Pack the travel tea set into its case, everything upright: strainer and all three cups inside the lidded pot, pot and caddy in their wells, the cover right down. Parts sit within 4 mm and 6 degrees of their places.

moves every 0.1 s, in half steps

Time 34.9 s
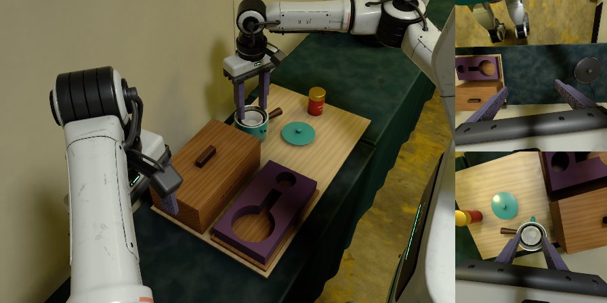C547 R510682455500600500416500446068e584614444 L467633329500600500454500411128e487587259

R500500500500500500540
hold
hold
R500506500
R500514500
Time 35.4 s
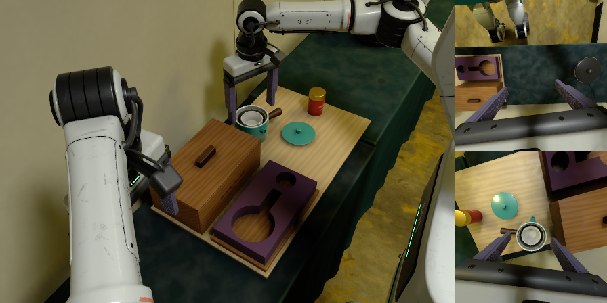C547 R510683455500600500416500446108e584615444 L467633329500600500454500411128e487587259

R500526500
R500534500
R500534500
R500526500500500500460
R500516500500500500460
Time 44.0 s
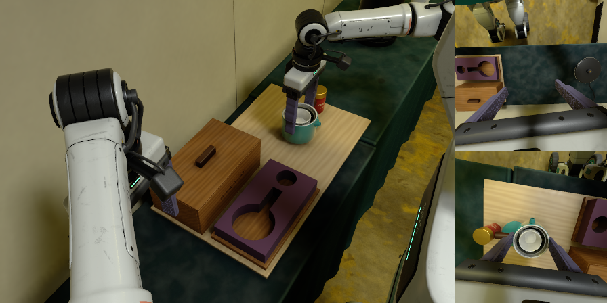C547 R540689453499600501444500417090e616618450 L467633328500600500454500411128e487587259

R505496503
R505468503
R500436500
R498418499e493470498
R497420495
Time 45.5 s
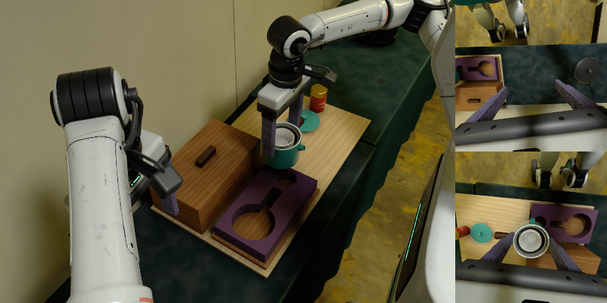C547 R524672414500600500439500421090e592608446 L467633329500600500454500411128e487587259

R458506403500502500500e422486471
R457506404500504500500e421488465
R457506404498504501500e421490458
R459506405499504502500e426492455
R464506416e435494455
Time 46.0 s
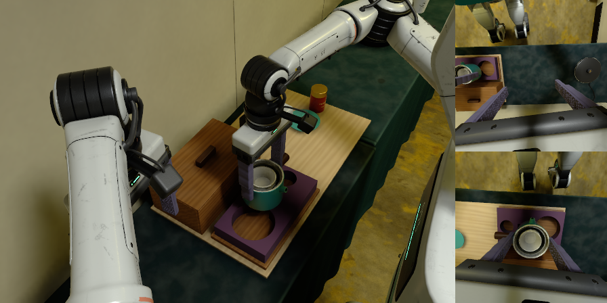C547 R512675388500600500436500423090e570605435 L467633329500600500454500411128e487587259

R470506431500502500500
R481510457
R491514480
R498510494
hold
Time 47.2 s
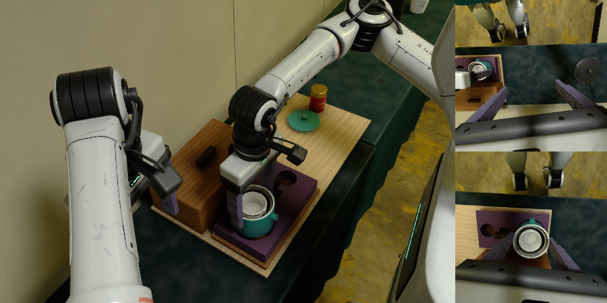C547 R507680377500600500436500423090e561606429 L467633329500600500454500411128e487587259

R500526500
R500528500
R500526500
R500524500501500502514
R500514500
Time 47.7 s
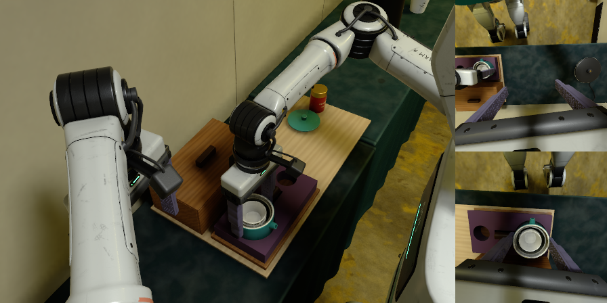C547 R507688377500600500436500423090e560610430 L467633329500600500454500411128e487587259

R502506499
hold
hold
hold
hold
hold
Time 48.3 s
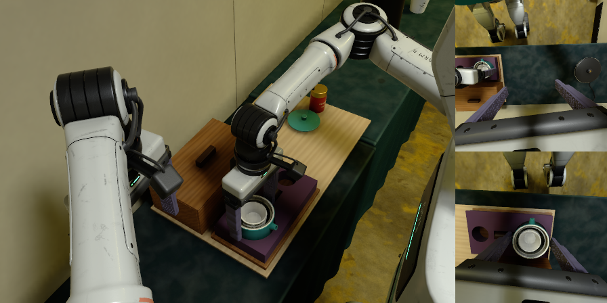C547 R508688377500600500436500423104e561611430 L467633329500600500454500411128e487587259

R500476500
R500454500
R501450504
R502460508
R502476506499500498500
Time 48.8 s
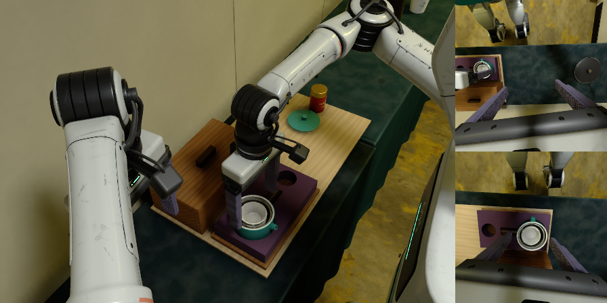C547 R508678378499600500436500423104e562606430 L467633329500600500454500411128e487587259

hold
hold
R500502500500500500460
R500500500500500500460
R500500500500500500460
R500500500500500500460
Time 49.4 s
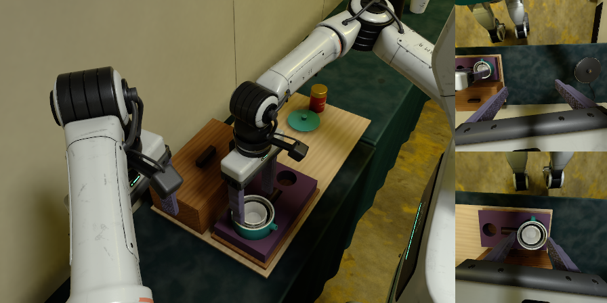C547 R508678378500600500436500423074e562606430 L467633329500600500454500411128e487587259

R500500500500500500460
R500500500500500500460
R500500500500500500460
R500500500500500500460
R500500500500500500466
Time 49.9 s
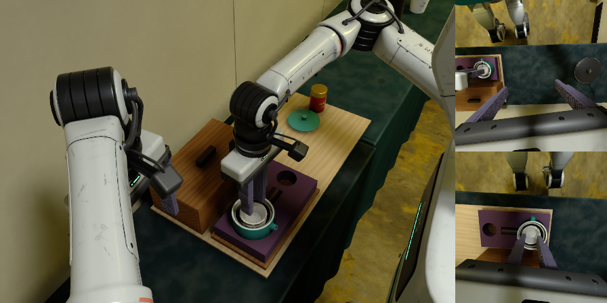C547 R508678378500600500436500423024e562606430 L467633329500600500454500411128e487587259

hold
hold
hold
hold
hold
R500506500
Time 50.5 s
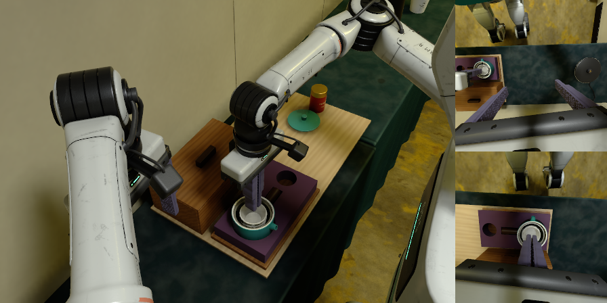C547 R508678378500600500436500423003e562606430 L467633329500600500454500411128e487587259

R502514499
R502524499e498504499
R500530500
R498530501
R500528500500500500517
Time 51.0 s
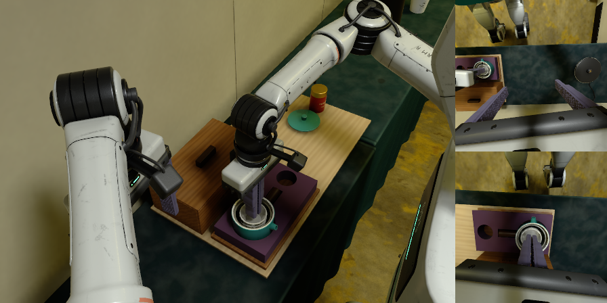C547 R508685378500600500436500423003e562608430 L467633329500600500454500411128e487587259

R500518500
R500508500
hold
hold
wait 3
R499500498
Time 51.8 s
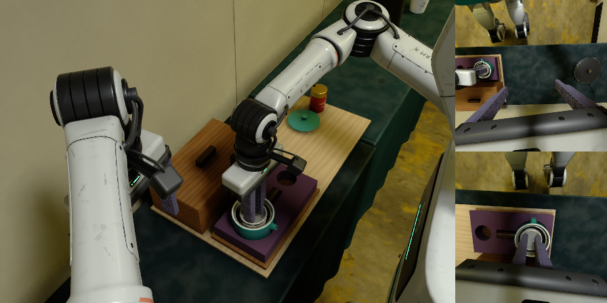C547 R508687378500600500436500423017e561610430 L467633329500600500454500411128e487587259

R499498496
R500498494
R501500496500500500493
hold
R500502500
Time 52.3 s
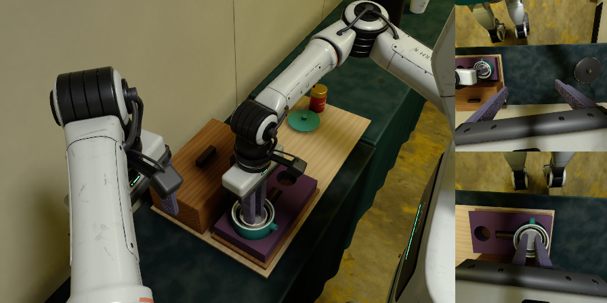C547 R508687377500600500436500423017e561609430 L467633329500600500454500411128e487587259

R500502500500500500504
hold
hold
hold
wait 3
R500484500
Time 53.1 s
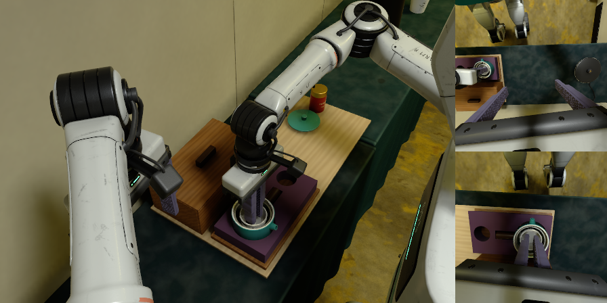C547 R508687377500600500436500423011e561610430 L467633329500600500454500411128e487587259

R500468500
R501450504
R504442509
R512460530
R522486552500498500522
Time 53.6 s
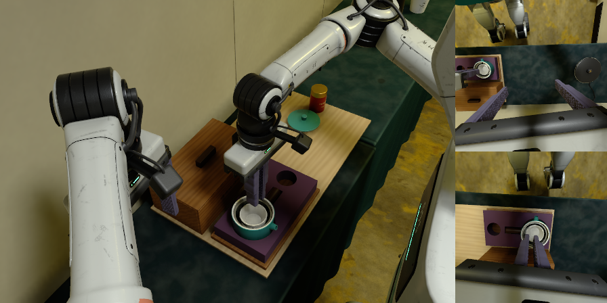C547 R510675382500600500437500423011e564605431 L467633328500600500454500411128e487587259

R532504576e559504543
R538512591500496500500e572508547
R541514595
R542514597499498498500
R542514597501498498500
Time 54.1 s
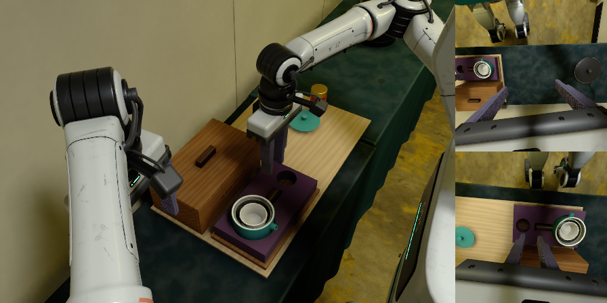C547 R520678407500600499439499421033e584608443 L467633329500600500454500411128e487587259

R542514597502496499500
R541514595
R542514597502498499500
R540514597502498499500e565510510
R540512597500498500500
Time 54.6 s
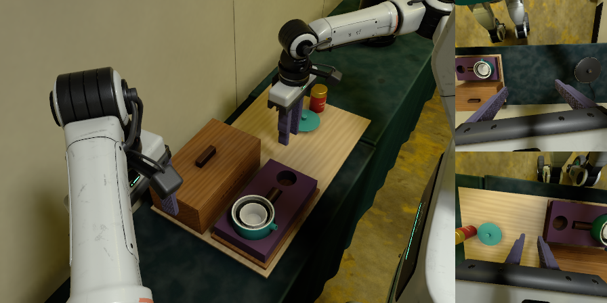C547 R532682433499600500441499419033e604613449 L467633329500600500454500411128e487587259

R541512595500496500500
R542514597
R540514597502498499500
R539514593502498499500
R536516582502498499500
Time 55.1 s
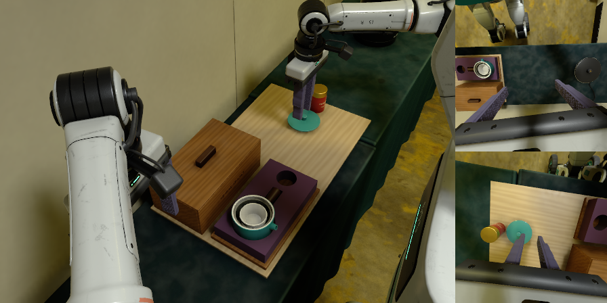C547 R543686459499600499443499418033e617618449 L467633329500600500454500411128e487587259

R527520565502498499500
R516526539
R506530515
R501520504
hold
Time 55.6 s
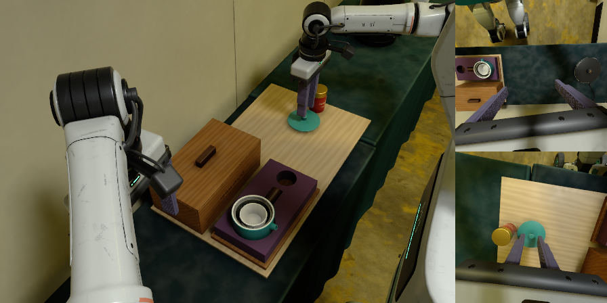C547 R546692466500600500444500417033e619620449 L467633329500600500454500411128e487587259

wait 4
R500498500
hold
hold
hold
R500506500
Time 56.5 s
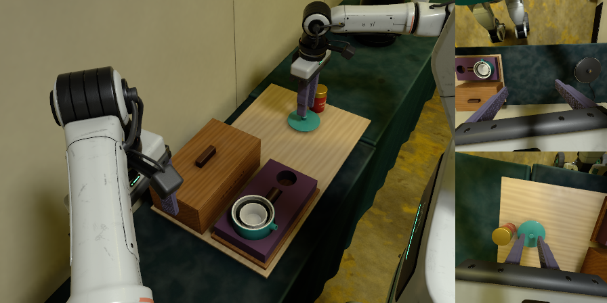C547 R546691466500600500444500417033e619620449 L467633329500600500454500411128e487587259

R499512498
R499522498e498498501
R500528500e494496500
R500528500e496502501
R498522501500500500467
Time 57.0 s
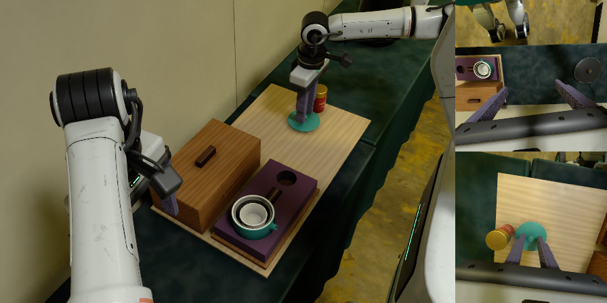C547 R546698466500600500444500417033e619620449 L467633329500600500454500411128e487587259

R500514500
hold
hold
R500500500
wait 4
R500484500
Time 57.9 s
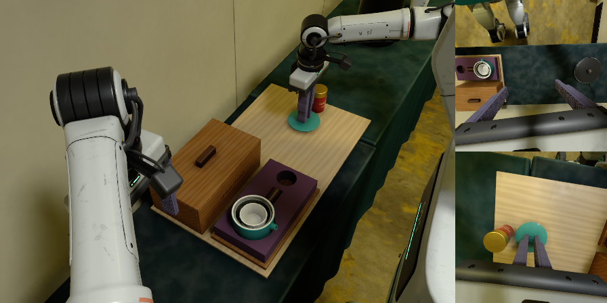C547 R546699466500600500444500417014e618621450 L467633329500600500454500411128e487587259

R500466500
R500438500
R500414500
R499408498
R498420492
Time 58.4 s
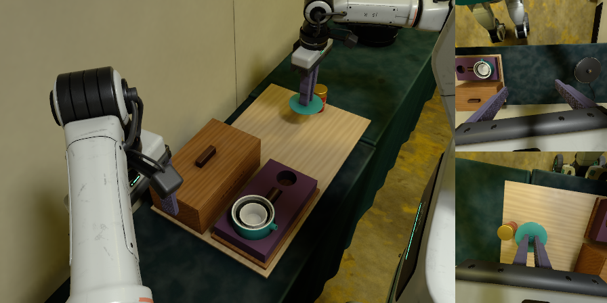C547 R546681466499600500444500417014e619617449 L467633329500600500454500411128e487587259

R494448470
R488474445
R484490422
R479498404e485488500
R480500398e479484499
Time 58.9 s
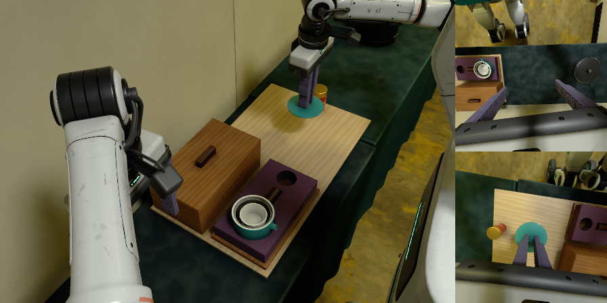C547 R542674449500600501444501417014e617614449 L467633329500600500454500411128e487587259

R477500396
R474500399
R470500400
R466500399
R460500403e429478489
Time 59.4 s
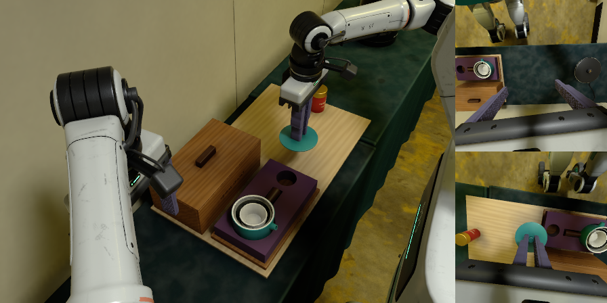C547 R535674422500600501444501417014e604611449 L467633329500600500454500411128e487587259

R455500406e421476483
R451498407e418480478
R447498408e414482471
R444500411
R441500414
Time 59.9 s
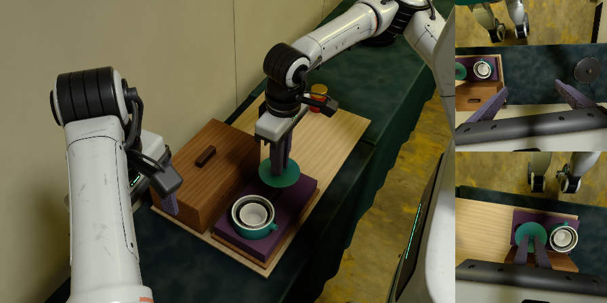C547 R521674397501600501444501417014e581605441 L467633329500600500454500411128e487587259

R441500416
R447502423
R454506435
R471514460
R487522481
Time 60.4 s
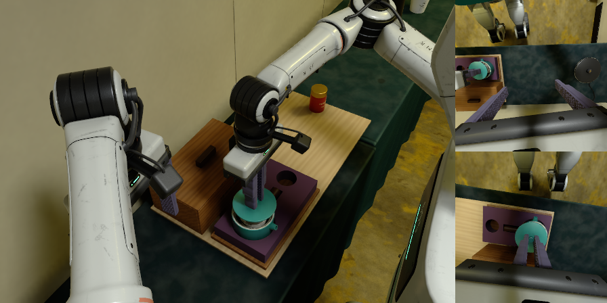C547 R508676378501600500444501417014e562605430 L467633328500600500454500411128e487587259

R495516495
hold
hold
hold
R502502499
R502504499e502494499
